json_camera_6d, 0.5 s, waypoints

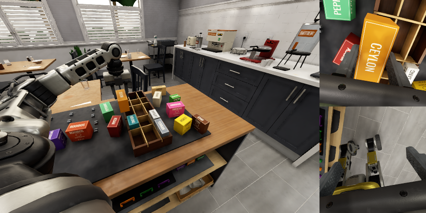R 291 158 129, 0 81 58, 81 34 -47, 110. L -196 -57 581, -2 79 61, 92 -22 32, 46. Base. Head 35 35. Camera 470, 0 -81 -58
{"right": {"position": [0.291, 0.158, 0.129], "rotation": [0.580, -0.473, 0.663, 0.815, 0.338, -0.471], "gripper": 0.110}, "left": {"position": [-0.196, -0.057, 0.581], "rotation": [-0.388, -0.570, 0.724, 0.921, -0.224, 0.318], "gripper": 0.046}, "base": [0.000, 0.000, 0.000], "head": [0.618, 0.619]}

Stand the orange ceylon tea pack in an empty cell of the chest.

{"right": {"position": [0.291, 0.159, 0.128], "rotation": [0.580, -0.473, 0.663, 0.815, 0.338, -0.471], "gripper": 0.110}, "left": {"position": [-0.173, -0.050, 0.597], "rotation": [-0.396, -0.570, 0.719, 0.918, -0.230, 0.323], "gripper": 0.044}, "base": [0.000, 0.000, 0.000], "head": [0.618, 0.619]}
